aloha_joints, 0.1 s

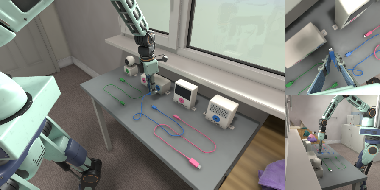R joints -41 56 4 91 -12 29 31, 444 382 66, 9 3 -100, 37 -93 1, 18. Torso joints 412. Base. Camera 423 -321 578, -3 79 -61, 100 0 -5
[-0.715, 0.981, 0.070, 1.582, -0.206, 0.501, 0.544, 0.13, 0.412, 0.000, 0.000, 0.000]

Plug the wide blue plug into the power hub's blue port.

[-0.685, 0.993, 0.123, 1.573, -0.254, 0.495, 0.420, 0.00, 0.412, 0.000, 0.000, 0.000]
